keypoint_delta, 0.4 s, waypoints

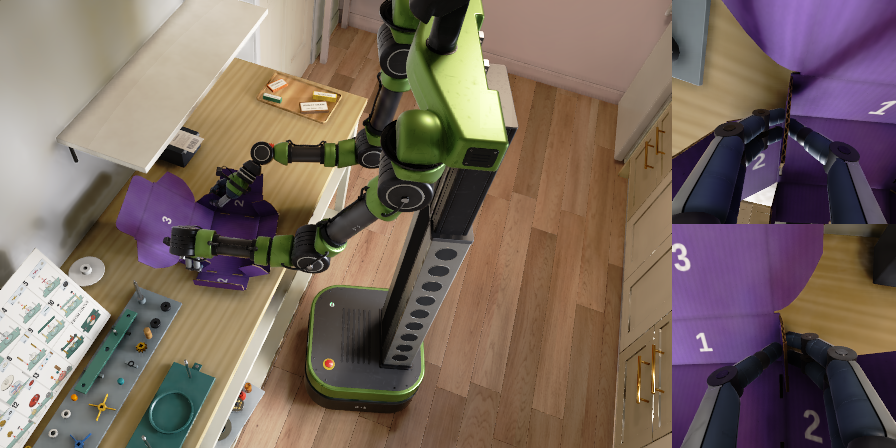R -265 1507 1180, -70 72 2, 3 0 100, 1, tips 0 -10 144, 12 8 146, -12 7 146. L -286 1520 938, -2 100 0, 7 0 100, 0, tips 0 8 144, 12 -5 146, -12 -6 146. Base. Camera 2434, 7 80 59, 100 -9 0

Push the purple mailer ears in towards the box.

R522501498499499476501500528t500487501i500513500m500515500 L500500500499499500500499500t500472483i500521488m500524486 B500500500
